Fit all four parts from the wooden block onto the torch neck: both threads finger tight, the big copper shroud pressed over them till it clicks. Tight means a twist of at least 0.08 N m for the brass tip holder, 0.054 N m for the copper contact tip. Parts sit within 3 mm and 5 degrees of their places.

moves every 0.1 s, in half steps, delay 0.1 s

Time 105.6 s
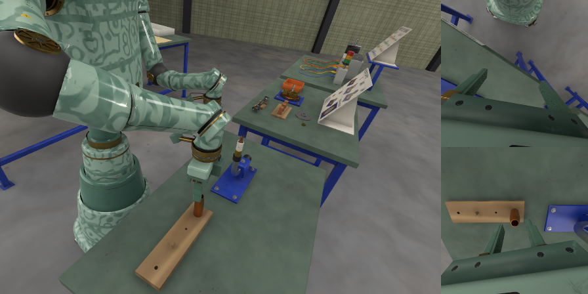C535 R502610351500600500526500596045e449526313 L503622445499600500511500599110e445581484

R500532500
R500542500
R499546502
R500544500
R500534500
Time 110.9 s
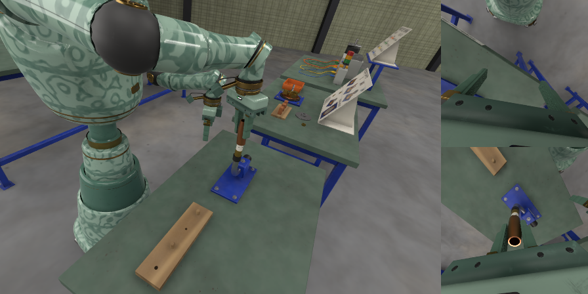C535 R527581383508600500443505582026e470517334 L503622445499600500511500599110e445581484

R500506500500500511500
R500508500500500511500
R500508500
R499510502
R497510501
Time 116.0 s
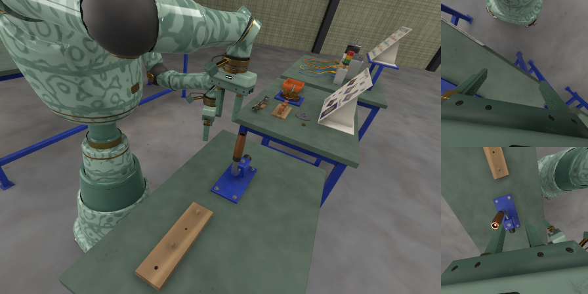C535 R514570389501600500414501551041e470511332 L503622445499600500511500599110e445581484

hold
hold
hold
R500498500
hold
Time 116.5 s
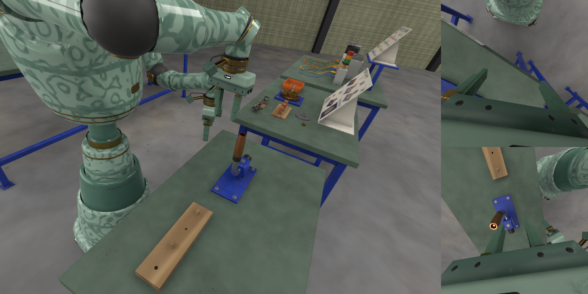C535 R514570389500600500414500551041e470511332 L503622445499600500511500599110e445581484

hold
hold
hold
hold
hold
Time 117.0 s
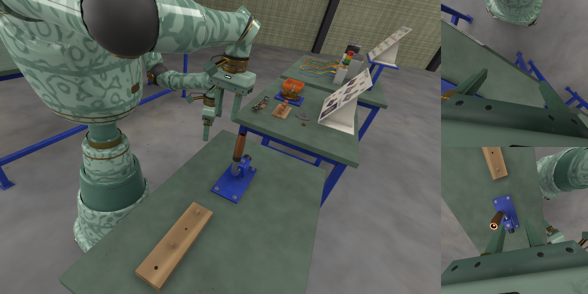C535 R514570389500600500414500551041e470510332 L503622445499600500511500599110e445581484

done
